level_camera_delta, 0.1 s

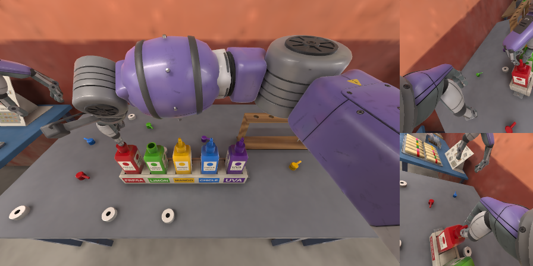R -237 290 261, -1 100 2, -71 -3 71, 0, tips 16 36 124, 16 57 126, 6 45 62, -10 43 56. L -436 202 315, 0 100 0, -50 0 -86, 65, tips 15 -7 125, 21 -86 126, 4 -87 126, -12 -86 121. Base. Head 0 45. Camera 490, 0 71 71, 100 0 0

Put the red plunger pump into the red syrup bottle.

R500500500t500503499i500497499m500500500r500500500 L500500500500500500501i500499500m500499500r500500500 B500500500
